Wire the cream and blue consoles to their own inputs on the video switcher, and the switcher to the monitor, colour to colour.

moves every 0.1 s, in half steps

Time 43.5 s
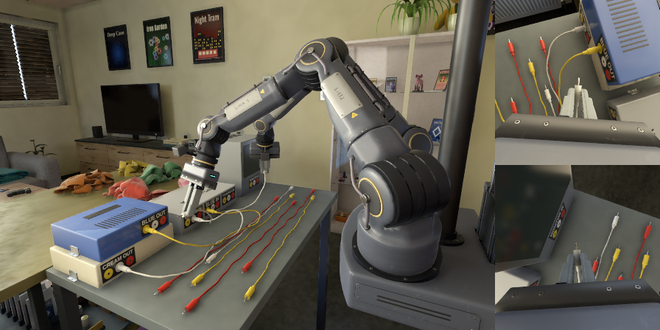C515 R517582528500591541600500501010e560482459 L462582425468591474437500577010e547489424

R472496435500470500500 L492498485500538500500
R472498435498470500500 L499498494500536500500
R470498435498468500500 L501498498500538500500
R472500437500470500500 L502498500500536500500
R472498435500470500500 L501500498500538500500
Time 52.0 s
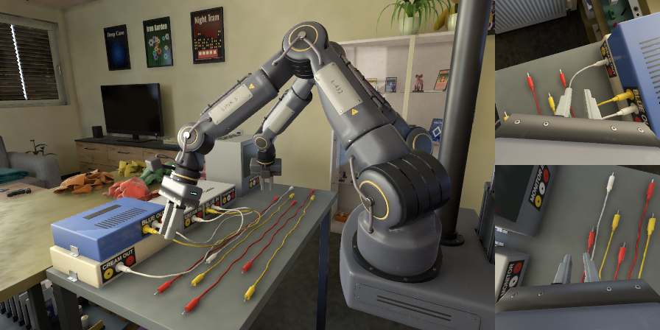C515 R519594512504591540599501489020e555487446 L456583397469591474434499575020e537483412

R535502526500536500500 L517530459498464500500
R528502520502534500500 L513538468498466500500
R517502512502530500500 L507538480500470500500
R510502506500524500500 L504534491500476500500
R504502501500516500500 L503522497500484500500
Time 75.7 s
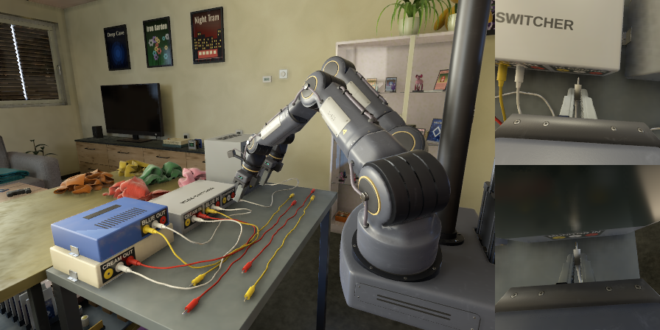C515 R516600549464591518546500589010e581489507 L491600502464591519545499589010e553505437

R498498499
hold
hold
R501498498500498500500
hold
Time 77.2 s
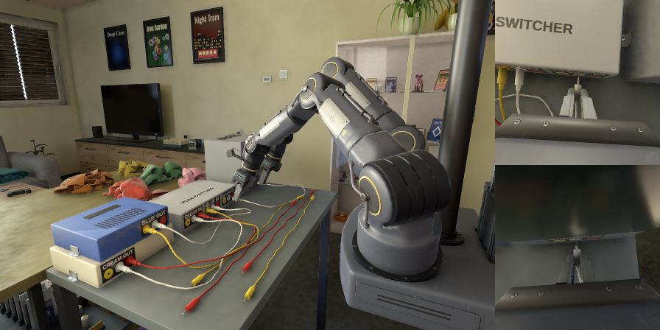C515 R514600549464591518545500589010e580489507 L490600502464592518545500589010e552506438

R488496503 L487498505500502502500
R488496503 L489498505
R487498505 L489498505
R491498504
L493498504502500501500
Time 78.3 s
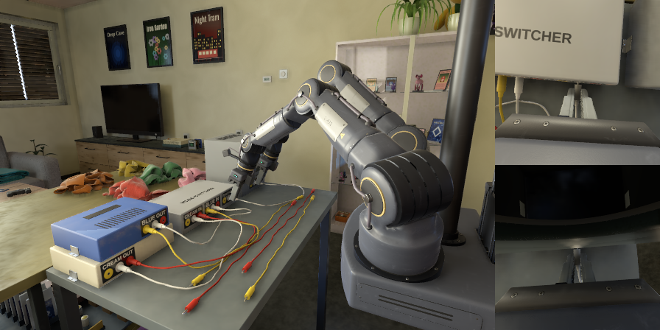C515 R512600551465592517545500589010e577492507 L487600504465592517545501589010e548510438

R471494515 L470494514
R476494512 L476494512
R483494508 L482496509
R491496504 L489496505
R496496501 L496498501
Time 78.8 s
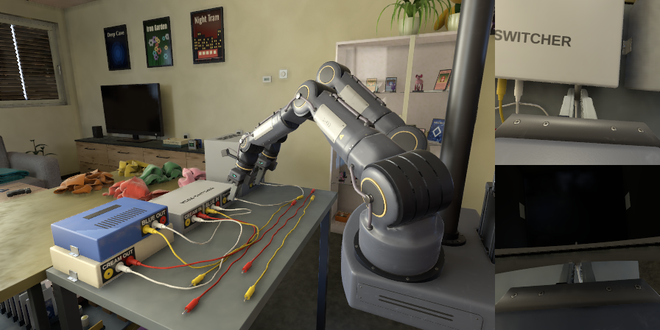C515 R511600551466592517545500589010e576492507 L486600504465592517546501589010e547510438

R500496500 L500498500
R500496498
hold
L498498499
hold
R500496498502500501510 L498498499500500502510
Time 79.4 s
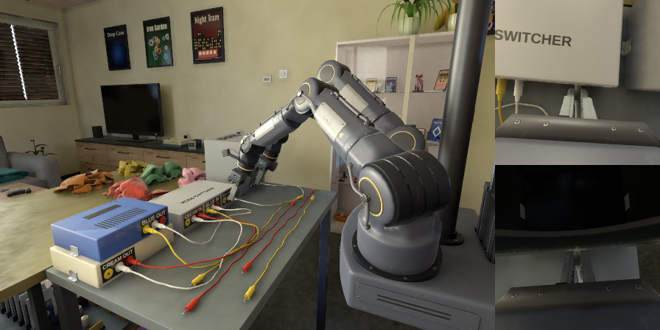C515 R511600551464592518545500589010e577491507 L486600504464592518546501589010e549509438

hold
hold
hold
hold
hold
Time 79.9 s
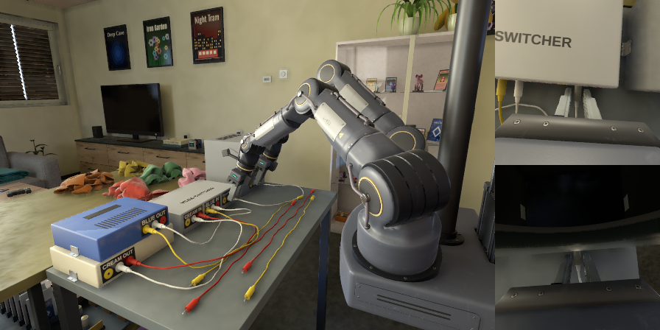C515 R511600551464591519545499589020e577491507 L486600504463591518546501589020e549509438

hold
Le486498495
Le477496489
Le472496486
L501498498e472496486
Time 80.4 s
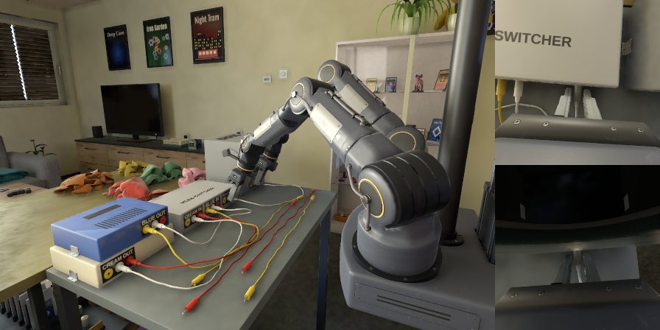C515 R511600551464591519545499589020e577491507 L486600504463591518546501589020e545508436

R503492497 L505488495e476490487
R511484493500502500500 L508478490502498500500e491482488
R526474481500510500500 L510466475502490500500e507468486
R545468464500522500500 L511458454500480500500
R556472453500532500500 L506460435500472500500
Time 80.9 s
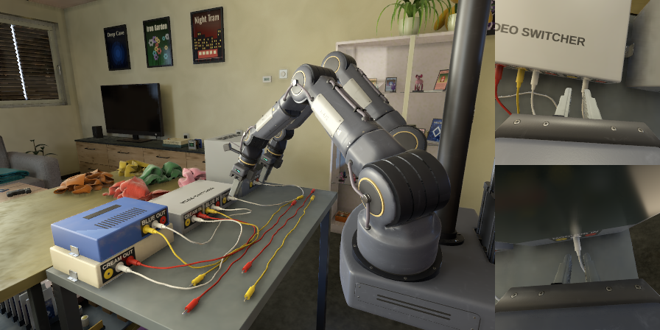C515 R518595546466591523555500584020e580485502 L488593498462591515537500593020e545500432

R558482451500536500500 L501474428500470500500
R551490456500536500500 L495488423500470500500
R541496465500536498500 L491494424500470500500
R529498476500538498500 L491498422500470500500
R517498485500536500500 L491498424498470500500
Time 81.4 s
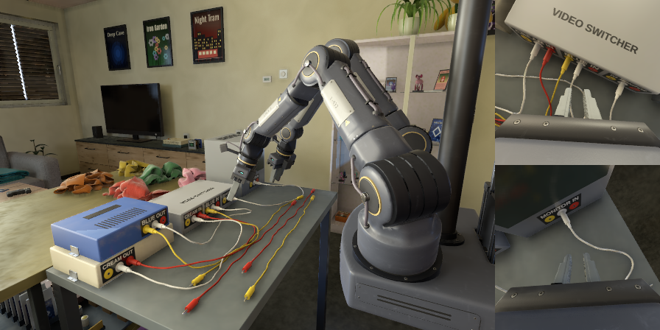C515 R528593538476591532579500561020e575477485 L486591478459591504510500600020e551491427

R510498489500536500500 L491498424498470500500
R510498489500536500500 L491498424500470500500
R508498490502536500500 L491498424500470500500
R510500491501536498500 L491498424500470500500
R508498492500536500500e458520447 L491500422500470500500
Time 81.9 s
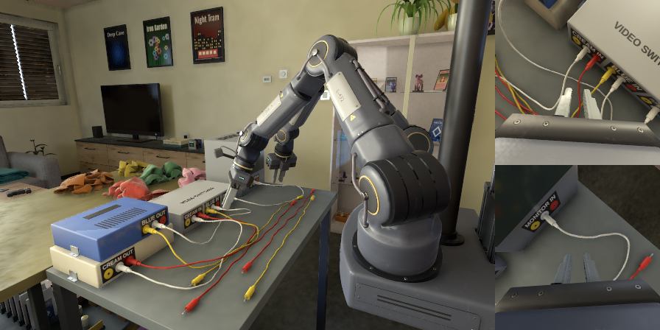C515 R531594536487591538594499534020e565479471 L484591460460591493485500599020e553487424

R510498491500536500500e463520449 L491500424500470500500
R510498489500536500500 L493498421500470500500
R510498489500536500500 L491498424500472500500
R510498491500536500500 L491498422500470500500
R510498491500536500500 L491500422500470500500
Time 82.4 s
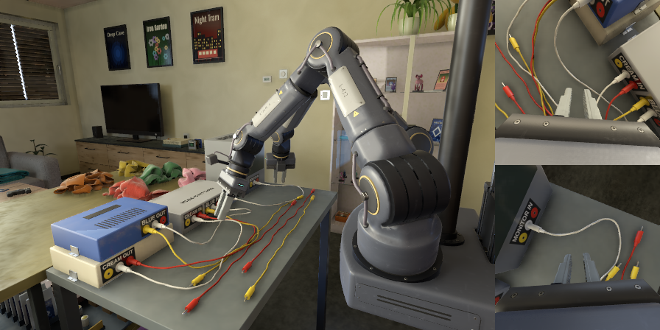C515 R533593534501591540600500498020e557485459 L481591438463591482456500590020e553484421

R510500491500538500500 L493498423500470500500
R510498491500538500500 L493498423498470500500
R510498491500536500500 L491498424498470500500
R510498491500536500500 L491500422500470500500
R517500485500536500500 L491500422500470500500
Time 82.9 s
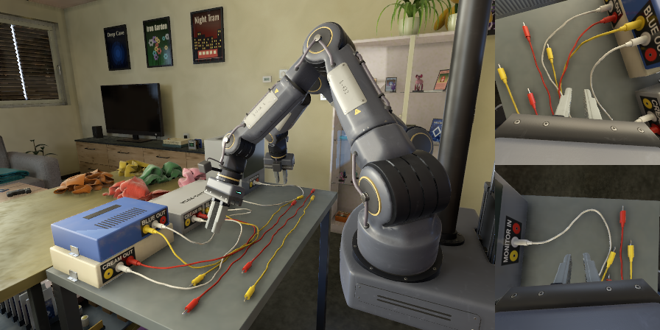C515 R536593531515592538593500464020e551491452 L479591418470591473433500574020e550482418

R529500474500536500500 L491498424500470500500
R543500465500536500500 L491500424500470500500
R551500456500536500500 L493504423500470500500
R551502456500534498500 L493508432500472500500
R543502465500528498500 L495512446500478500500
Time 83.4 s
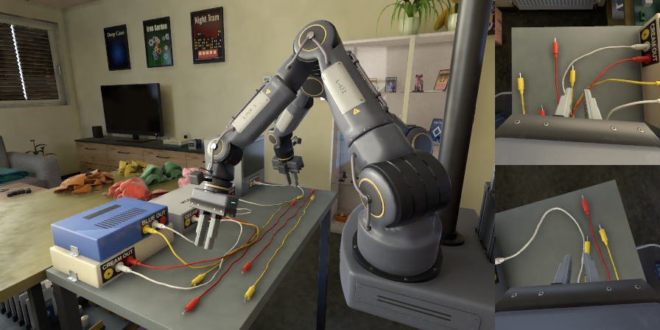C515 R547594522526591531578499437020e550493444 L476592399478591466416500554020e544482415

R529504476500520500500 L498514466500484500500
R516504488500512500500 L500514482498490500500
R507502494500506500500 L501508494
L501502498500498500500
hold
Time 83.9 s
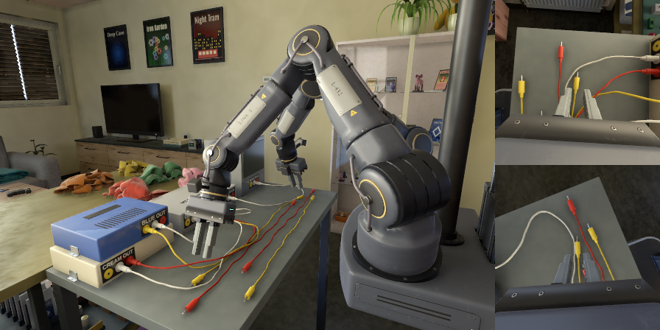C515 R549595519528591529572500431020e550494442 L476595395480591464413500549020e541484416

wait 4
R502500501 L502500501
hold
hold
hold
R504508501500502500493 L499508496500502500500
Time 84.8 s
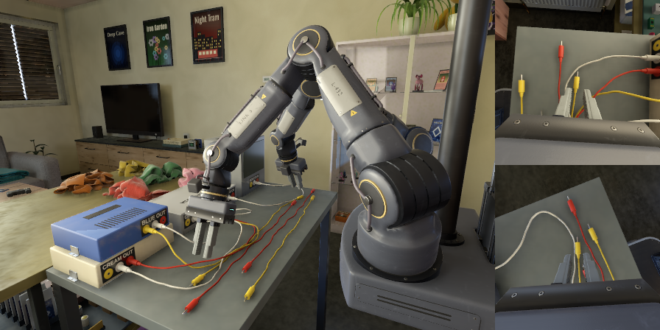C515 R550595520528591529572499431020e550494442 L476595396480591464413500549020e541484416

R507520502 L498520492
R512534505502504500500 L495534489500504500500
R514542507502504500500 L492540485500506500500
R515540509 L492540483
R513534509 L495534487
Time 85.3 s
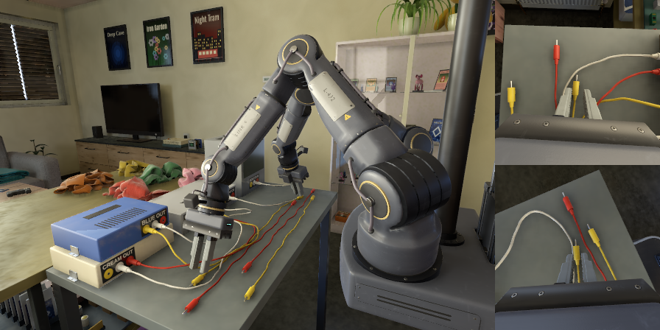C515 R552604521530591529570499429013e546499446 L474604393479591465414501552020e535488417

R510524508500500502500 L498524490
R507514502 L499514494
hold
L500500500
hold
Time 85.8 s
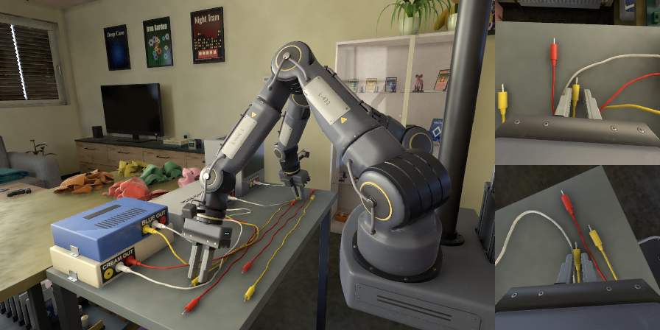C515 R553607522529591529570500429014e545500449 L474607391479591465414501552020e532491418

R504504499500500500486 L501498498500500500479
hold
hold
hold
hold
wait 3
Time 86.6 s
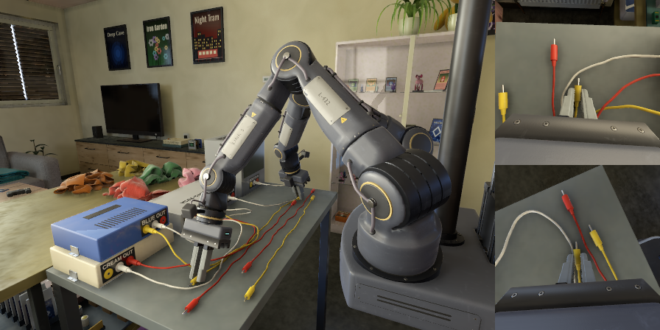C515 R553607523528591530570501429011e545500448 L474607391479591465414501552011e532491418

R499490496 L503486505500502502500
R492472494498494499500 L503468512500504502500
R470448495500482500500 L501446522500512500500
R450434496500472500500 L497434532500520500500
R434432500500466500500 L489434540500526500500
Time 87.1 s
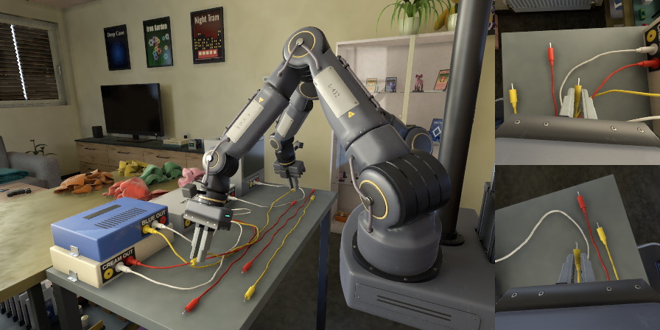C515 R547598522525591532578500437011e549495444 L474598396476591467419500559011e539484415

R427438504500464500500 L483440541500528500500
R422448501500464500500e513488486 L478448534500528500500
R419456491500464500500 L473454525500530500500
R421462474500462500500 L465462507500530500500
R428470458500462500500 L458472488500530500500
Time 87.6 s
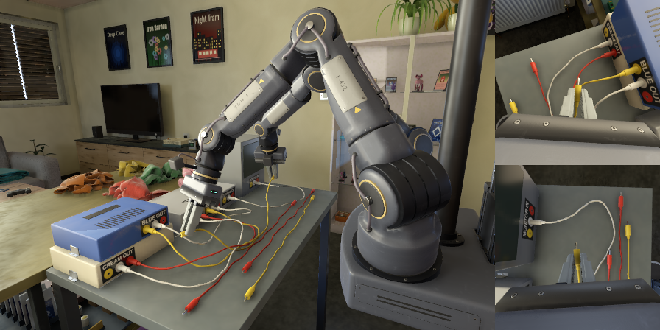C515 R524584519512591539596500471011e553490440 L465584403468591475440501580011e542477407

R432480441500462502500 L454480470502530500500
R440488430500464502500 L455486462502528500500
R446492425500464500500 L464492464500528502500
R449496420500462500500 L476496471500530502500
R456500420500464500500 L490498484500530500500
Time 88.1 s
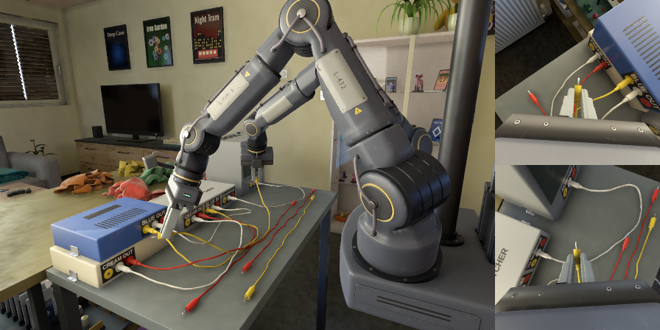C515 R509581500498591541600500504011e559487431 L456582394462591486464500593011e534474393

R455500418500464500500 L499498494500528500500
R453500419500462500500 L502498500500530500500
R456498420498462500500 L502498501500530500500
R455498418499462502500 L502498501500530500500
R456498420500464502500 L502498501500528500500
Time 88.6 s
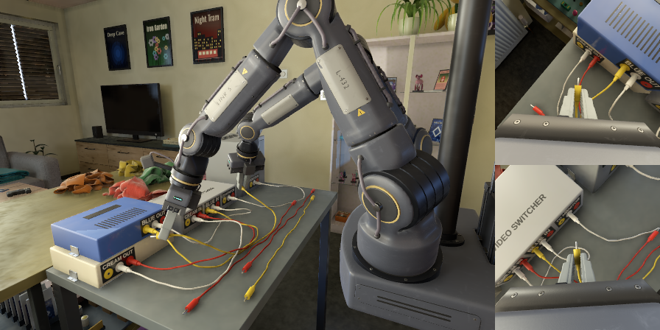C515 R496581478484591538592500538011e563486424 L456581394460591496491500600011e532471383

R456500420500464500500 L502498500500528500500
R453500419500462500500 L500498498500530500500
R454500421498464500500e498508484 L490500486500530500500
R453500419498464500500e497510486 L476502469500530500500
R451506419500462500500 L460508454500528500500
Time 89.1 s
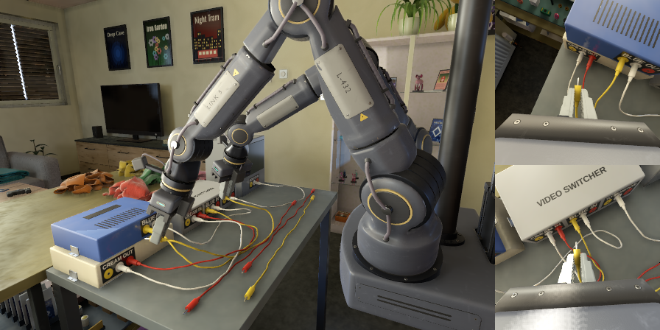C515 R483582456473591530574500567011e564488420 L452582390460592507518500598011e528472370

R451516426500462502500 L451518450500528500500
R451532442499464502500 L449536459502530500500
R453548460498464500500 L450554471500530502500
R459558485500468500500 L454568491500526502500
R467558506500476500500 L463570509500520500500
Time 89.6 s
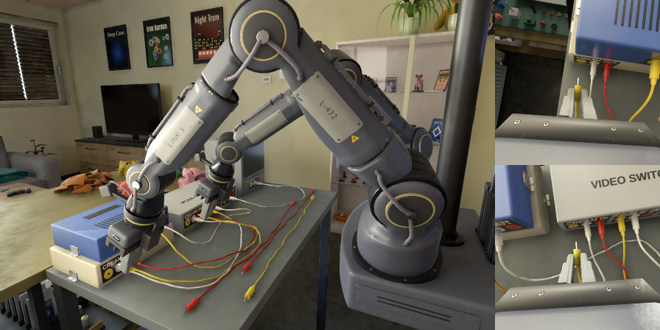C515 R470593445465591521550500587011e556494423 L438596383464592517542500591011e513483355

R471546515498486500500 L469554518500512500500
R471534517 L469538518500506502500
R479518514 L477518514500502502500
R486506510500500502500 L483508508
R493498506
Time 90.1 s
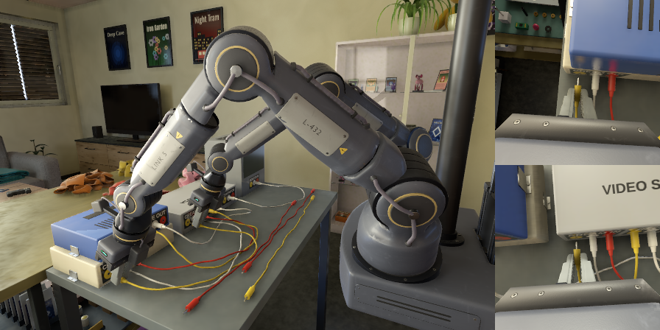C515 R464600448463591519546500589011e549501428 L431603386464591519546500589011e504493356

hold
L502496501
hold
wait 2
R500498502 L499498502
R495498505 L493498506
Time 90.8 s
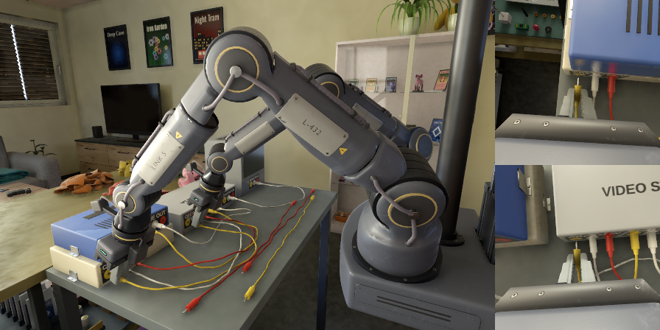C515 R463600448463591519546500589011e549501428 L431603386464591519546500589011e504493356

R492498508500500498500 L492498508498502500500
R492498508 L489498507
R491498506 L491498506
R491498506 L489498507
R491498506
